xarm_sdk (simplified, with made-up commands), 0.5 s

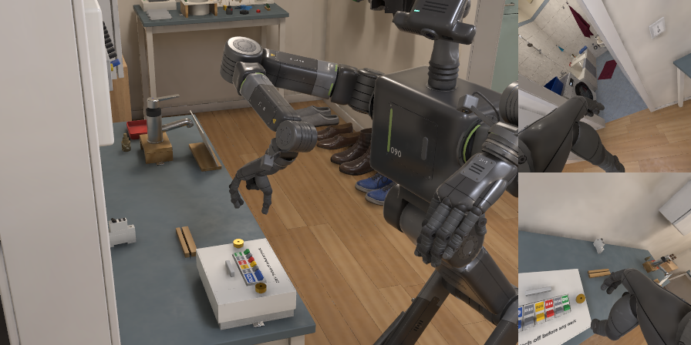R 376 -192 184, 0 1 -100, 49 -87 0, 55, tips 15 12 124, 24 82 125, 7 83 125, -10 41 62, -22 40 56. L 409 445 446, 0 0 -100, -100 0 0, 96, tips 15 12 123, 21 -106 124, 4 -106 125, -13 -107 122, -28 -104 102. Base. Camera 1104 1034 991, -47 -76 -45, -86 52 1
right.set_servo_cartesian([375.7, -192.1, 184.2, -179.8, -0.4, 29.5])
right.set_gripper_position(488)
right.move_thumb(15.0, 12.2, 124.3)
right.move_index(23.8, 82.0, 125.2)
right.move_middle(6.6, 82.5, 124.7)
right.move_ring(-9.8, 40.5, 61.8)
right.move_little(-21.6, 40.0, 55.6)
left.set_servo_cartesian([409.3, 445.2, 445.7, 179.7, -0.3, -89.9])
left.set_gripper_position(850)
left.move_thumb(15.0, 12.0, 123.1)
left.move_index(21.1, -105.7, 124.2)
left.move_middle(4.0, -106.2, 125.3)
left.move_ring(-12.5, -106.9, 121.5)
left.move_little(-28.1, -104.4, 102.2)
base.move(0.0, 0.0, 0.0)

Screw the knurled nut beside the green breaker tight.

right.set_servo_cartesian([359.1, -188.5, 211.9, -180.0, 0.1, 29.5])
right.set_gripper_position(526)
right.move_thumb(15.3, 9.4, 124.3)
right.move_index(23.8, 84.1, 125.1)
right.move_middle(6.6, 84.0, 125.7)
right.move_ring(-9.8, 40.6, 65.9)
right.move_little(-21.7, 40.2, 58.0)
left.set_servo_cartesian([408.9, 444.8, 446.6, 179.7, -0.3, -89.9])
base.move(0.0, 0.1, 0.0)
